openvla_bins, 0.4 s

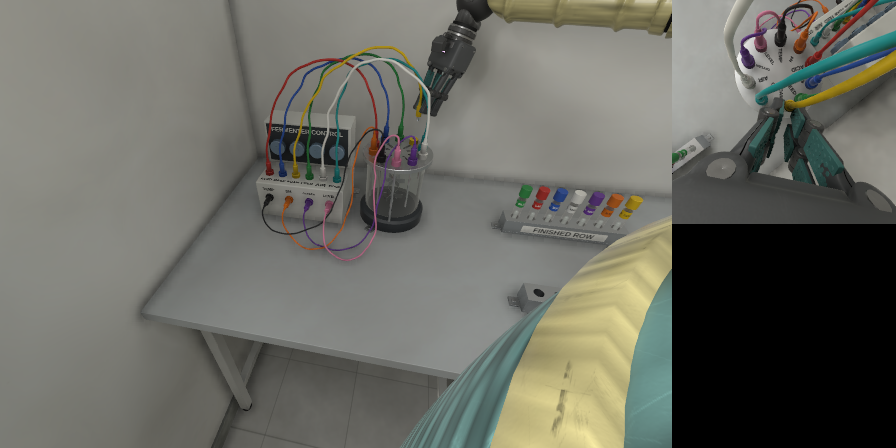R 224 -290 803, -33 81 49, -43 -59 68, 12. Base. Camera 602, -1 -75 -66

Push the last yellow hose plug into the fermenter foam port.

128 130 129 128 128 128 15 128 128 128
